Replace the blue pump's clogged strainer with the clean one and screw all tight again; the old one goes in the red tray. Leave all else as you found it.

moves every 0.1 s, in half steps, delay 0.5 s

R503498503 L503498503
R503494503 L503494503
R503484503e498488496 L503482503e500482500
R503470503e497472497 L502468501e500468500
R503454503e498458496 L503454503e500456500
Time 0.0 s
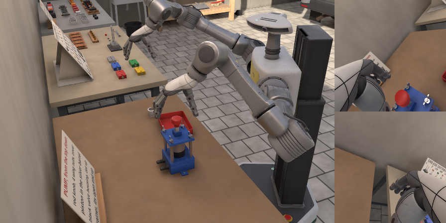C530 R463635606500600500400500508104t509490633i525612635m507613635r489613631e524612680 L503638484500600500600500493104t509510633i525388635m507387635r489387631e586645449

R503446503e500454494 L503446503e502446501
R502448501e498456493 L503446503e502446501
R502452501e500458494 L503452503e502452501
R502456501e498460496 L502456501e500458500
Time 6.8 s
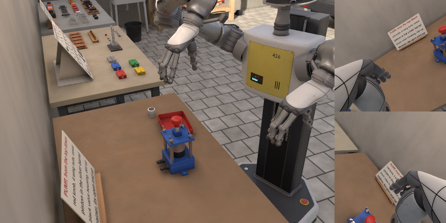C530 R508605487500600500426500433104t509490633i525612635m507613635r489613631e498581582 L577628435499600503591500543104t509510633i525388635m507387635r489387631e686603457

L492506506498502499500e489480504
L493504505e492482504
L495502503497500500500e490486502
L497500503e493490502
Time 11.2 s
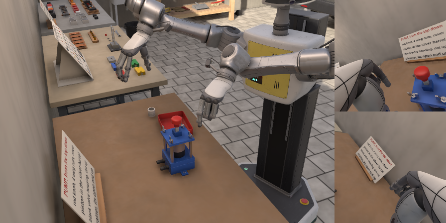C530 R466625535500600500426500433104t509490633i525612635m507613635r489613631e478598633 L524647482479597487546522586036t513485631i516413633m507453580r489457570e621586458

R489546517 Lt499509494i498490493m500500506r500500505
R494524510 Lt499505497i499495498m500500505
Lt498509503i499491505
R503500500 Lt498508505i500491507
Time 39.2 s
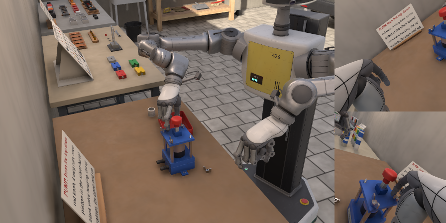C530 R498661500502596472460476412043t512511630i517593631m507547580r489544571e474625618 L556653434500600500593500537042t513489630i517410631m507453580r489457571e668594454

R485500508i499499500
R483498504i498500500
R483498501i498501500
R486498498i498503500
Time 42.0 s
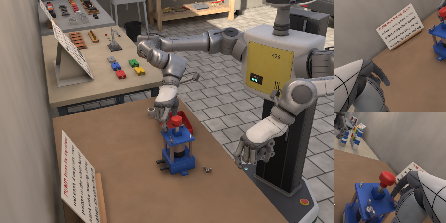C530 R496660496503596472460476412042t512511630i516591631m507547580r489544571e474625615 L556653434500600500593500537042t513489630i517410631m507453580r489457571e668594454

R472492487519492503500t502509493i500490493
R473496488519492503500t502510496i501491496
R478496489519492503500t501508498i501491499
R481498492517492504500i501495500
R488500495517492504500t501503500i501495500
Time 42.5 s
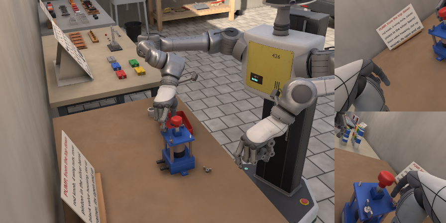C530 R494660496503597476462479410038t513513628i516588629m507547580r489544571e474624614 L556653434500600500593500537042t513489630i517410631m507453580r489457571e668594454

R493502496516492503500t500503500
R497500500510496503500t500498500i500497499
Rt500505498i501490497m500500498r500500499
R500498503500500500500t500501500i500499500m499500500r500499500
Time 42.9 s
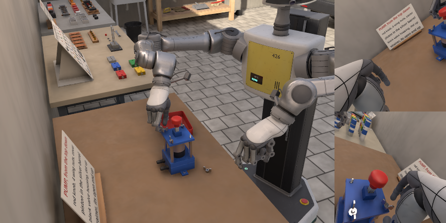C530 R489659493502600490468491406021t515524622i517576624m507547580r489544571e476621607 L556653434500600500593500537042t513489630i517410631m507453580r489457571e668594454

Rt500502500i500499500m500500501
R500498503t500501501i499505501m500500501r500500501
hold
hold
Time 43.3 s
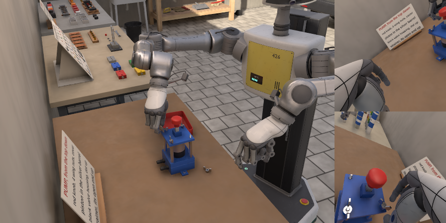C530 R487660492500600500472500404017t516526622i518572623m507547580r489544571e477620602 L556653434500600500593500537042t513489630i517410631m507453580r489457571e668594454

R499498504
hold
hold
hold
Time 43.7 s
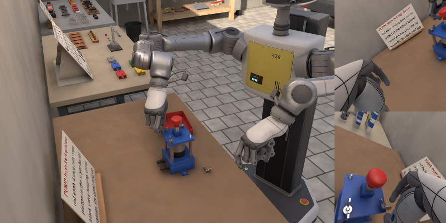C530 R487660492500600500472500404014t516529622i518571623m507547580r489543571e477620602 L556653434500600500593500537042t513489630i517410631m507453580r489457571e668594454

Rt500504500i500497500
Rt501505500i501496500
Rt501505500i501496500
Rt501505500i501495500
Rt501505500i500496500
Rt501505500i500496500
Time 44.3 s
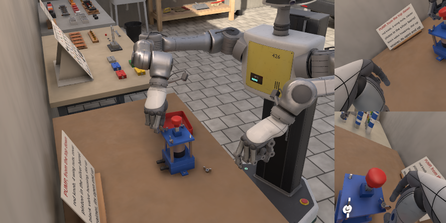C530 R487660493500600500472500404014t516529622i518572623m507547580r489543572e477620602 L556653434500600500593500537042t513489630i517410631m507453580r489457571e668594454

Rt501505500i500495500
Rt501505500
Rt501505500i501495500
Rt501505500i501495500
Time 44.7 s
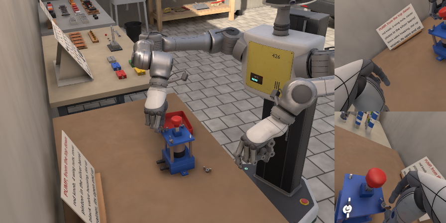C530 R487660493500600500472500404005t517536622i519567624m507547580r489543572e477620602 L556653434500600500593500537042t513489630i517410631m507453580r489457571e668594454

Rt500501500i500495500
Rt500504498i500496498r500500499
Rt501512494i502489493m500500497r500500497
Rt502519491i504483489r500500497
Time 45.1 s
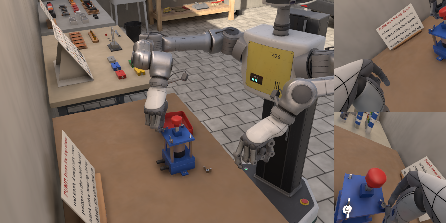C530 R487660493500600500472500404000t518542622i519562624m507547580r489543572e477620602 L556653434500600500593500537042t513489630i517410631m507453580r489457571e668594454

R500498503500498500500t502520490i504483489m500500496r500500497
R500496500500494500500t502520491m500500497r500500497
R501496498500490500500t502519491m500500497r500500497
R501496498500488500500t502519491m500500497r500500497
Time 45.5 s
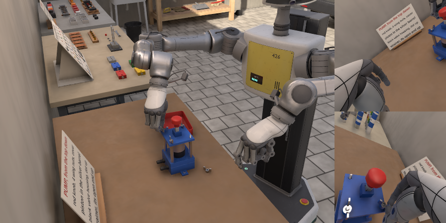C530 R487660493500600500472500404000t518544622i519559624m507547580r489544571e477620602 L556653434500600500593500537042t513489630i517410631m507453580r489457571e668594454

R501490498498492499500t502520491m500500497r500501497
R501482498t502520491m500500497r500501497
R502472501t502520491m500500497r500501497
R502464501t502520490m500500497
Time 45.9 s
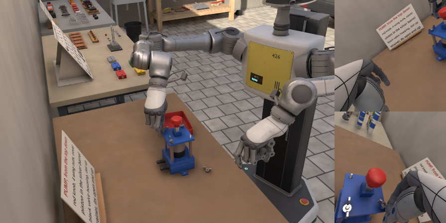C530 R487660492500600500475500403000t519545622i519558623m507547575r489544567e477620602 L556653434500600500593500537042t513489630i517410631m507453580r489457571e668594454

R502470501t502519490m500501497r500501498
R500484503t502519490
Rt502519491m500501499r500502499
Rt502519491
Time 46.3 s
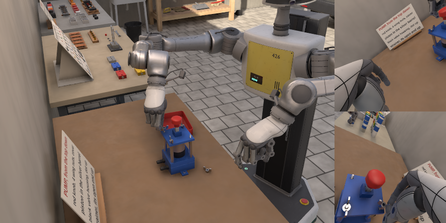C530 R487658492500600500480500402000t519545622i519559623m507547571r489545563e477620601 L556653434500600500593500537042t513489630i517410631m507453580r489457571e668594454

Rt502519491
R494498508500504500500t502519491 L492498509499504502500
R479498516500512500500t502519491 L476498519500512503500
R466502524500522500500t502519491 L456500533503520505500
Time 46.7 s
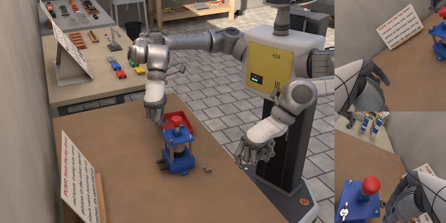C530 R487653492500600500480500402000t519545622i519559623m507548568r489546561e478618601 L556653434500600500593500537042t513489630i517410631m507453580r489457571e668594454

R460510526500530500500t502519491 L440500546506526508500e451500490
R460530526500526500500t502519491 L430498551505530510500e442500491
R462558526499516502500t502519491 L428498551505532510500e438508489
R470582519t502519491 L428500551507534511500e435514490
R480594514502502501500t502519490 L426500553507534511500
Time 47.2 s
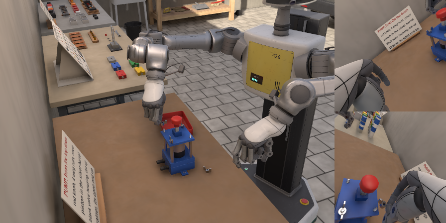C530 R485653493500600500476500403000t519545622i519559623m507548568r489547560e477617602 L553653435499600500594501533042t513489630i517410631m507453580r489457571e666594453

R488598511t502519490 L429502553507532511500
R491596508500500500500t502519491 L429500553507532511500
R495584506t502519491i504483490 L428500551505532512500
R499566504t502519491 L426500553505534512500e419538500
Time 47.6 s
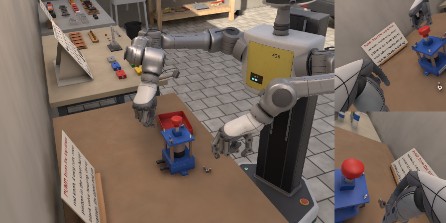C530 R476660498500600499459500409000t519545622i519559623m507548568r489547560e476619607 L539653445494600505599506512042t513489630i517410631m507453580r489457571e656595451

R500548503t502519491 L432500550507532511500
R500534503t502519490 L438500545505528510500
R502520501t502519490 L453500536505522507500
Rt502519490 L471498525503514505500
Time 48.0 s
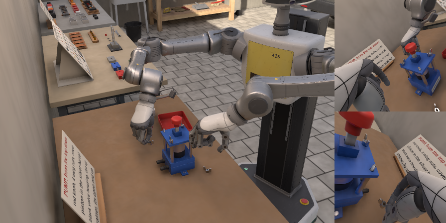C530 R473681500500600500458500409000t519545622i519559623m507548568r489547560e475629610 L523654456488599513598513488042t513489630i517410631m507453580r489457571e641599450

Rt502519491 L484498515502508504500
Rt502519491
Rt502519491
Rt502519491
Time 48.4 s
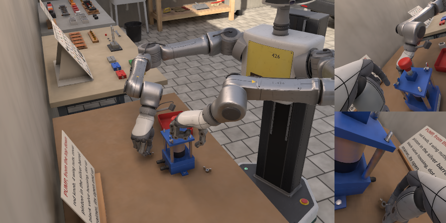C530 R472693500500600500459500409000t519545622i519559623m507548568r489547560e475635610 L507654467485597520592521466042t513489630i517410631m507453580r489457571e625607450

Rt502519491
Rt502519491 L502498501
Rt502519490
R503500500t502519490
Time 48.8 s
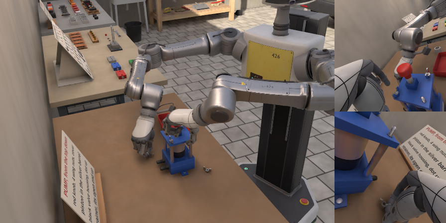C530 R472694500500600500459500409000t519545622i519559623m507548568r489547560e475635610 L502654471484596523588524459042t513489630i517410631m507453580r489457571e619611451

Rt502519491
Rt501519491
Rt501519491
Rt501519491
Rt501514493i503487492 L505500504
Rt500505498i501495498 L524506512
Rt500499500i500500501 L540514521e531496492
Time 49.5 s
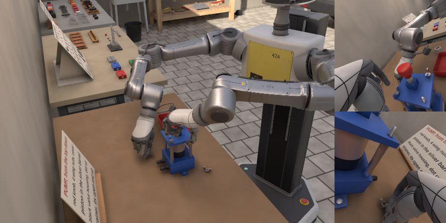C530 R472694500500600500459500409000t519545622i519559623m507548568r489547560e475635610 L502654471484596523588524460042t513489630i517410631m507453580r489457571e620611451

Ri500501500 L535528517
L518538510
Rt500500499i500501499 L499530507
R500496500t499497500i499502500 L491512508
R500478503t499492500i499507500m500499504r500499503 L486498507
R498456506t498488500i499510500m500499507r500497506 L488496505
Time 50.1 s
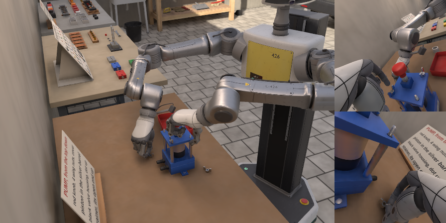C530 R472694500500600500459500409000t519544622i519560624m507548568r489547560e475635610 L507656473484596522588524460042t513489630i517410631m507453580r489457571e624610450

R488442511t498488500i499511500m500498508r500497507 L487496500i499497500
R479436519t498488500i498510500m500500507r500498507 L487498497
R472434536500506500500t498489500i498510500m500500505 L487498491i499495500
R469434558500512500500t498489501i499510502r500500503 L489498488i498495500
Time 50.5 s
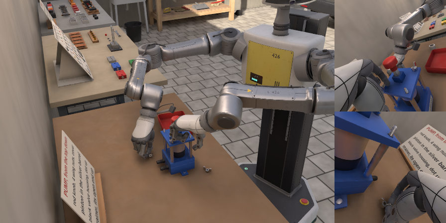C530 R472694500500600500459500409000t518543622i519562623m507548568r489547560e475635610 L508662474484596523588524460042t513489630i517410631m507453580r489457571e624612449

R473438572500518500500t498489505i499511506 L493498486i498496500
R477444580500522500500t498491507i500511508m500500501 L497498485i498497500
R480450583501522498500i500506505 L501498483
R480450583501522498500 L504498483
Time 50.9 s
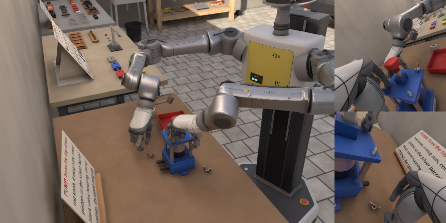C530 R470683502500600500459500409016t516529622i517574623m507546577r489544568e475630612 L505662474484596523588524459040t513489630i517413631m507453580r489457571e622613450

R480450583500524500500 L509498487i499502499
R483450582502524501500t500498501 L513496488i499504499
R484452578503522500500 L516496490e506494500
R487458568501518498500 L516498493i500506500e506494500
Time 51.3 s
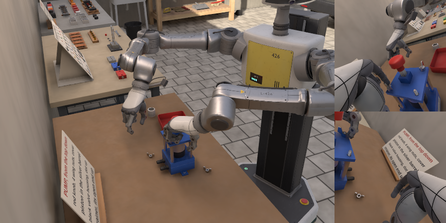C530 R463670516500600499447499415037t513515627i516589630m507547580r489544571e473622626 L503662472484596523588524459043t513489630i516407632m507453580r489457571e620614450

R490468552501514498500 L518498497e507498498
R493478533503510500500 L520498501i501507500e511504496
R498488514 L519498506i501508500
L518498507i502509500
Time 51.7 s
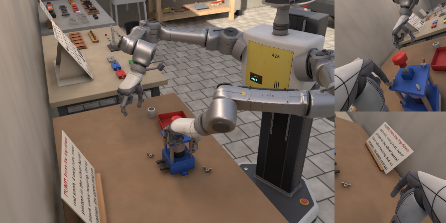C530 R459660534499600499434499425040t513513630i516591631m507547580r489544571e475614641 L504662469484596523588524459044t513489630i516405631m507453580r489457571e621615450

R504498501500500500500 L515498513
L513498516
L507498519i502503501
L504498520i502501501
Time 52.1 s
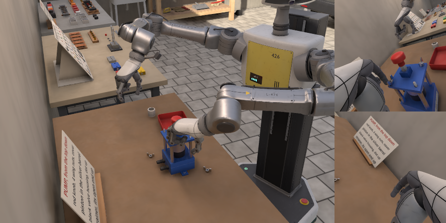C530 R456653546500600500426500433041t512511630i516591631m507547580r489544571e477610650 L507662468484596522588524460044t513489630i515405631m507453580r489457571e624614449

L500498518i502499501
L496500517i501497500
L493500515i501496500
L490498512i500495500
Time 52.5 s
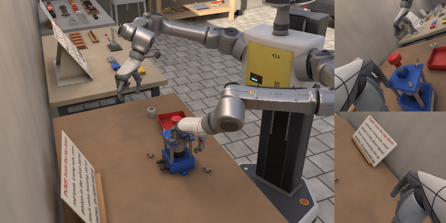C530 R456653546500600500425500433041t512511630i516591631m507547580r489544571e478610651 L509661470484596522588524460040t513489630i515413631m507453580r489457571e626613449

L488498508i500494500
L486498504i500493500
L486498498i499493500
L485498496i499493500
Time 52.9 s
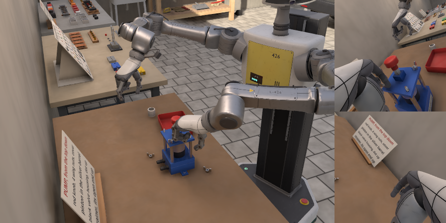C530 R456653546500600500426500433041t512511630i516591631m507547580r489544571e478610651 L509661473484596523588524460039t513489630i517415632m507453580r489457571e626612449

L488498492
L492498488
L494498485i498497500
L499498486i498498500
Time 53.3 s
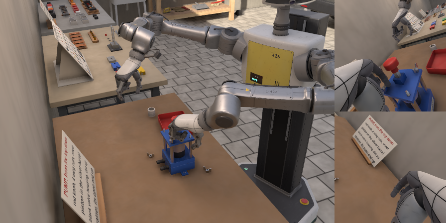C530 R456653546500600500426500433041t512511630i516591631m507547580r489544571e478610651 L506661475484596523588524460040t513489630i518413631m507453580r489457571e623613450

L503498484
L506498484i498501500
L509498487i499503500e497498500
L513498488i499504500
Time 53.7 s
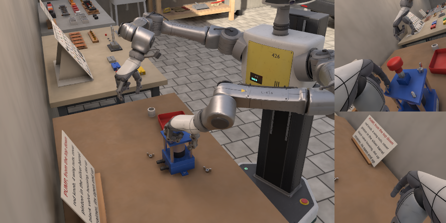C530 R456653546500600500425500433041t512511630i516591631m507547580r489544571e478610651 L503661473484596523588524459043t513489630i517408631m507453580r489457571e620614450

L516498490i499505500
L516498493i499506500
L518498497i500507500
L520498501i501507500
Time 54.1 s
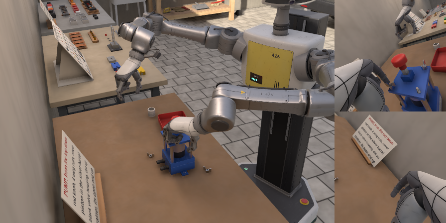C530 R456653546500600500426500433041t512511630i516591631m507547580r489544571e478610651 L503661470484596523588524459044t513489630i516405632m507453580r489457571e620615450

Li502508499
hold
Li502507500
hold
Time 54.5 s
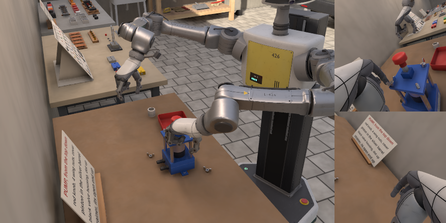C530 R456653546500600500425500433041t512511630i516591631m507547580r489544571e478610651 L505661468484596522588524460044t513489630i515405632m507453580r489457571e622614450

hold
L510500506i501502500
L515500510
L515498513
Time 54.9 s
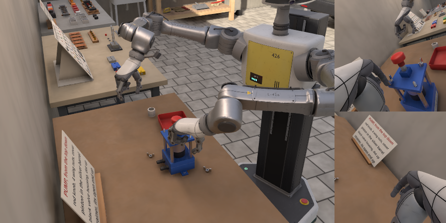C530 R456653546500600500426500433041t512511630i516591631m507547580r489544571e478610651 L507661468484596522588524460042t513489630i515410631m507453580r489457571e624614449

L511498515i502501500
L506498518i502500500
L503498518i502499500
L500498518i501497500
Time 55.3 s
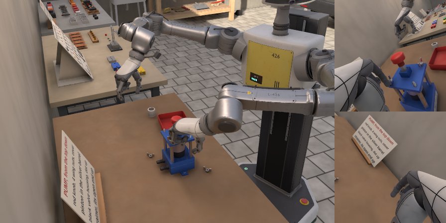C530 R456653546500600500426500433041t512511630i516591631m507547580r489544571e478610651 L507661468484596522588524460040t513489630i516412631m507453580r489457571e624614449

L496498517
L491498516i500496501
L490498512i500495501
L488498508i500495501
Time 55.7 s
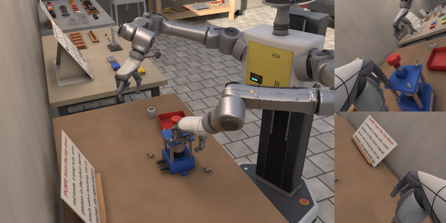C530 R456653546500600500426500433041t512511630i516591631m507547580r489544571e478610651 L509661471484596522588524460040t513489630i517413631m507453580r489457571e626613449

L486498504i500495500
L484498500i499495500
L484498497i499495500
L488498492i499495500
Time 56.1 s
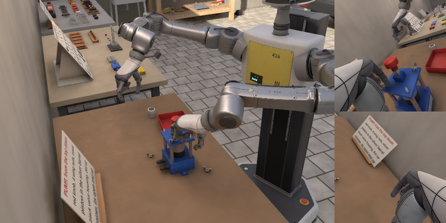C530 R456653546500600500426500433041t512511630i516591631m507547580r489544571e478610651 L508661474484596523588524460040t513489630i517413631m507453580r489457571e625612449

L492498488i498496499
L494498485
L497498485
L500498484i498500500e490502502
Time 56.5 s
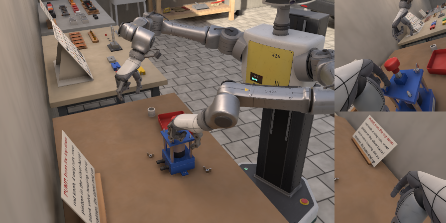C530 R456653546500600500426500433041t512511630i516591631m507547580r489544571e478610651 L506661474484596523588524460041t513489630i517411632m507453580r489457571e622613450

L506498484e494502500
L510496485i499503500e500500500
L512498486i500504500e501506498
L513498490i500505500e504504498
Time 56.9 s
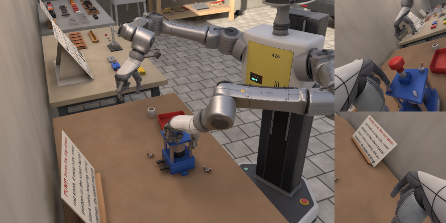C530 R456653546500600500426500433041t512511630i516591631m507547580r489544571e478610651 L503661472484596523588524459043t513489630i517406631m507453580r489457571e620614450

L518498494i500506500
L521498497i500507500
L521498500i500508500
L519498506i501508500
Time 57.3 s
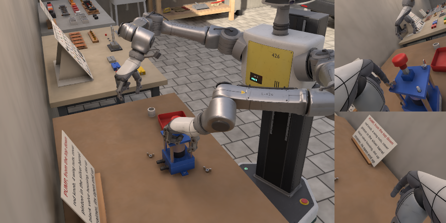C530 R456653546500600500426500433041t512511630i516591631m507547580r489544571e478610651 L503661469484596523588524459044t513489630i516405631m507453580r489457571e620614450

L518498510i502508500
L515498513
L511498515
L507500519i502502500
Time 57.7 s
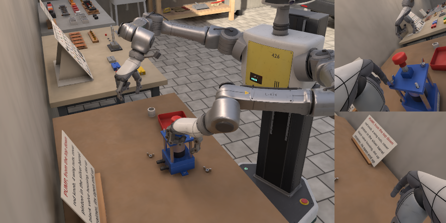C530 R455653546500600500426500433041t512511630i516591631m507547580r489544571e478610651 L506661468484596522588524460044t513489630i515405631m507453580r489457571e623614449

L503500518
L500498518i502499500
L496498517i501497500
L493498515i501496500
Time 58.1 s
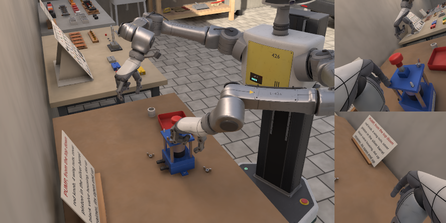C530 R456653546500600500426500433041t512511630i516591631m507547580r489544571e478610651 L509661469484596522588524460040t513489630i515412631m507453580r489457571e626613449

L490496512i500495500
L487496510i500494501
L485496506i499493501
L484496500
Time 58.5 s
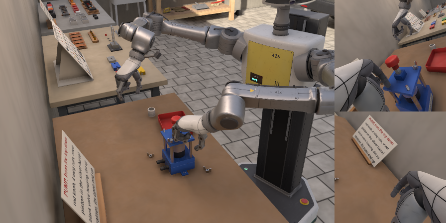C530 R456653546500600500426500433041t512511630i516591631m507547580r489544571e478610651 L509661472484596522588524460039t513489630i517415631m507453580r489457571e626612449

L485498496
L489498491i500501499
L493498489
L496496486
